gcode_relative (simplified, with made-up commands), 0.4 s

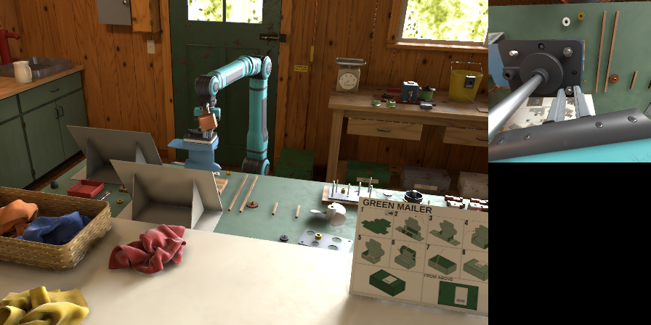R 609 -121 283, 0 0 -100, -21 98 0, 17. Base. Camera 2325 427 967, -89 -20 -41, -22 97 2

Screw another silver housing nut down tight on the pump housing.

G91 G1 X-2.0 Y2.9 Z-0.3 A0.1 B0.0 C47.6 S16.6
